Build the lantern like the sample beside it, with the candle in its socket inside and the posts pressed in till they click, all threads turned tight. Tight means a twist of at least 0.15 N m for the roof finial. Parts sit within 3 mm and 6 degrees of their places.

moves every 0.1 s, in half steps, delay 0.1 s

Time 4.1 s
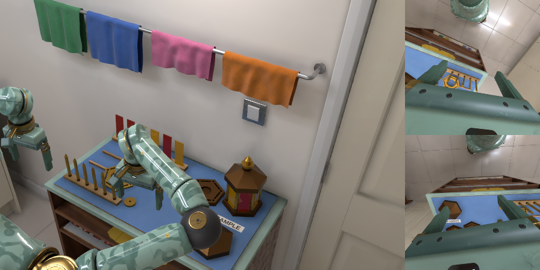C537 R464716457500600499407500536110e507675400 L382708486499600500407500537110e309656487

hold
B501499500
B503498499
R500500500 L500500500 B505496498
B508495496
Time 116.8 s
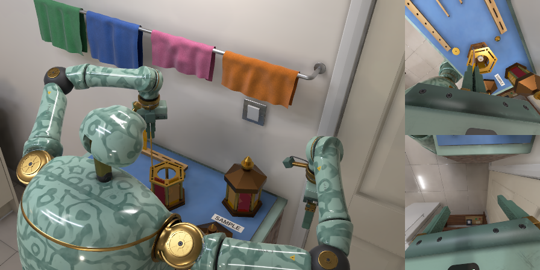C537 R584715450500600500534500594110e574684383 L466713527499600500599501512003e395664537

L500516486
L501514498
L500510500
hold
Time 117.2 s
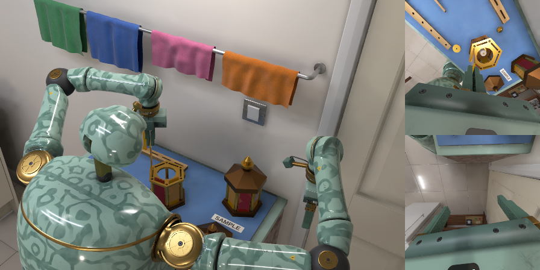C537 R584715451500600500534500594110e574684383 L467716522499600500600501504003e396666538

hold
hold
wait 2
L499504497500498500500
L500510496
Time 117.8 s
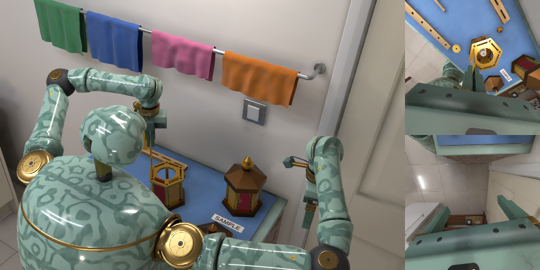C537 R584715450500600500534500594110e574684383 L467716522499600500600501504003e396667538

L499516497500498500500
L500514500
L498508499
hold
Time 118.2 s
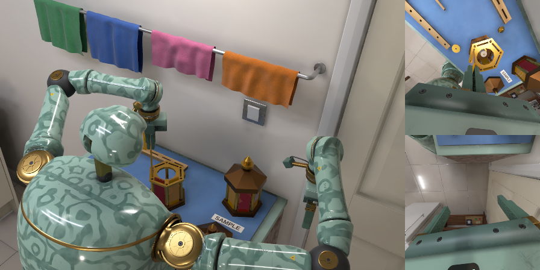C537 R584715450500600500534500594110e574684383 L467719522499600500600501506003e396668538

L499500497
hold
L500504500
L500528500
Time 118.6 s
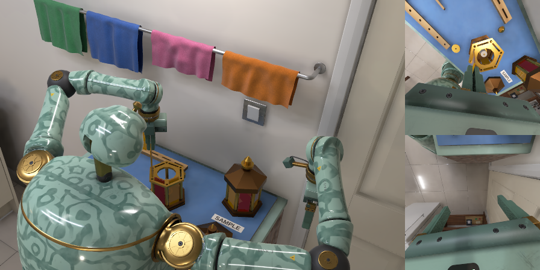C537 R584715450500600500534500594110e574684383 L467720522499600500600501506003e396668539

L500558500
L499580502
L499588502e503552514
L500582500e502544511
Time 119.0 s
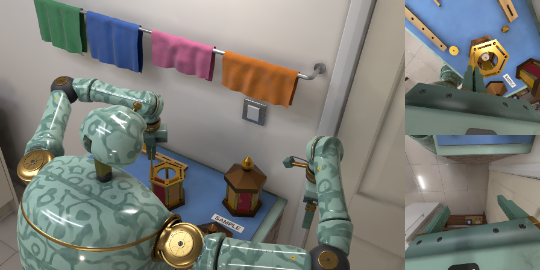C537 R584715450500600500534500594110e574684383 L467733522499600499600501506003e397675541

L498570499e505540508
L498552499e501532506
L498534499e502526504
L498516499
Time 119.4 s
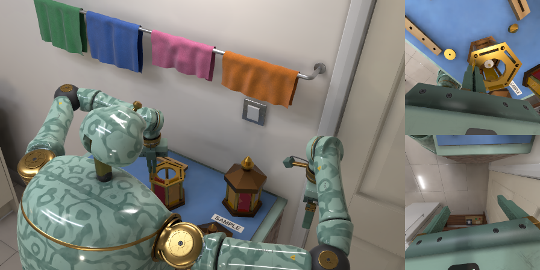C537 R584715450500600500534500594110e574684383 L467747522499600499600501506003e398684543

hold
hold
L500508500500500500513
hold
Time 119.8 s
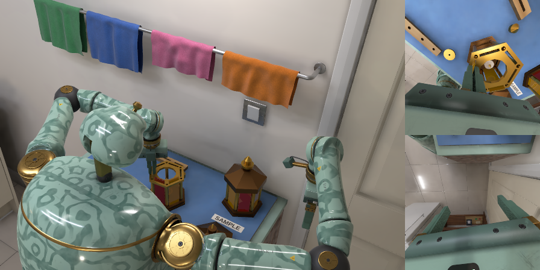C537 R584715450500600500534500594110e574685383 L467747522500600499600500506008e397685543

hold
hold
L498494499
L498484499
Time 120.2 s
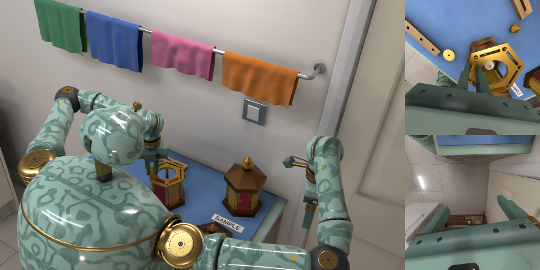C537 R584715450500600500534500594110e574685383 L467748522500600499600500506016e398686543

L498474503500498500504
L492464528500488500500
L485462557500478500506
L477474580500468500500
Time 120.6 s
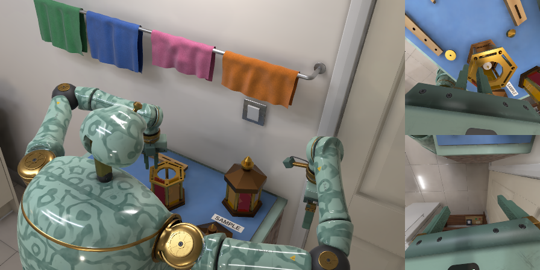C537 R584715450500600500534500594110e574685383 L466742526500600500599500511026e396683543

L474490593500462500505
L474496597500460500500
L474498600502460501506
L474498600502462501500
